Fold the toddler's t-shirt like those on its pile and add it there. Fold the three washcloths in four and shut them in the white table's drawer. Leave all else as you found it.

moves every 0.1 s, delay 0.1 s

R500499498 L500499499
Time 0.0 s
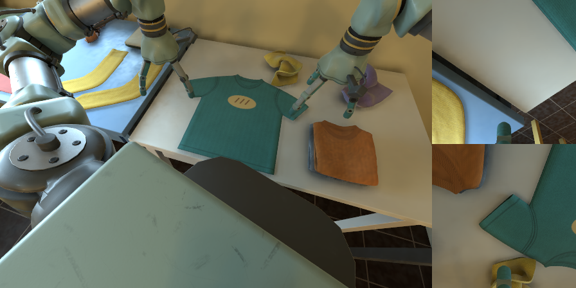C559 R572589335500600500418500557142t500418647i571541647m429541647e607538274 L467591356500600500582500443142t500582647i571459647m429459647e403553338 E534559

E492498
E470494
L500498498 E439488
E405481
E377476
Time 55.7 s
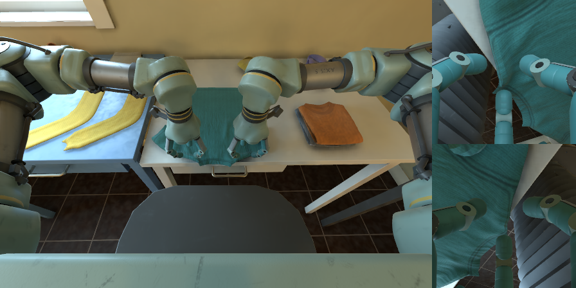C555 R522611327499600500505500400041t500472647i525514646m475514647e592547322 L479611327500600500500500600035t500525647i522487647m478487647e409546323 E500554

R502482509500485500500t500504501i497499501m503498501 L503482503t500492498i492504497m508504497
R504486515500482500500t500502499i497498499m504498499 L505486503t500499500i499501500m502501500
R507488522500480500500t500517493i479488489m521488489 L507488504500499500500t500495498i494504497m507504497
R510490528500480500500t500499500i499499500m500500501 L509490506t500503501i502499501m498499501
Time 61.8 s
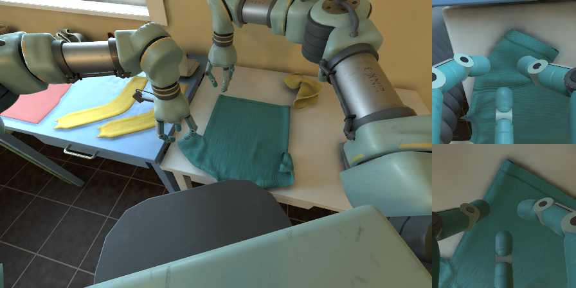C555 R507602388500600500597500474031t500476647i520512647m480511647e555536337 L474602329500600500480500598030t500523647i520488646m480489646e409538303 E486554

R498526505 L507526496501510500500
R499523503 L505522497500509500500
R499519501 L503519498500507500500
R499515499 L501515499
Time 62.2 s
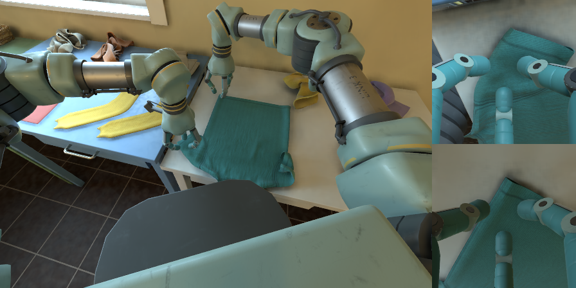C555 R506611391500600500597500474031t500476647i520512647m480511647e552542338 L476611328500600500492500600030t500523647i520488646m480489646e411544304 E486554

R499512499 L500513499
R500509498 L499510499
R500507498 L499508499
R500505498 L500505499
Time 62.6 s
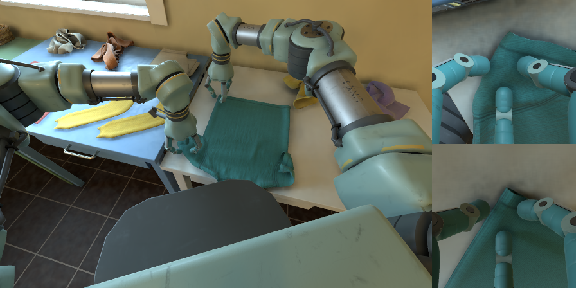C555 R506617391500600500597500474031t500476647i520512647m480511647e551545338 L477617328500600500495500600030t500523647i520488646m480489646e411547305 E486554

R500504498 L500504499
Lt500501500
R500502498500500499500
Ri501500500m499501500
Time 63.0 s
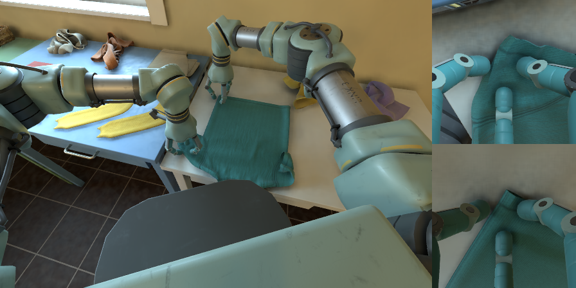C555 R506618391500600500597500474030t500476647i520512647m480511647e551546338 L476618328500600501495499600030t500522646i520488646m480489646e411548305 E486554

Lt500502501m499499501
R500502498500500500500
Lm498499501
Rm498501501
R501501499t500503500i498499501m501499501 Lt500499501i498501501m501501501
Rt500504499i496498499m503498499 Lt500498500i496502499m504502499
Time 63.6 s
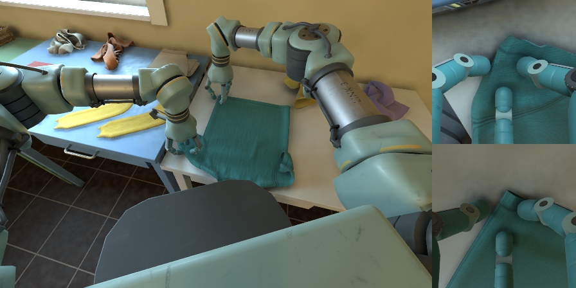C555 R506618391500600500596500474031t500476647i520512646m480512646e551546338 L476618328500600501495499600030t500523646i520488646m480488646e411548305 E486554

R501501498t500502499i498499500m501499500 Lt500494498i492505497m508505497
Lt500491497i489507495m512507495
Rt500502501i499499501m502499501
R501501498t500502499i498499499m502499499 L501500498i494503497
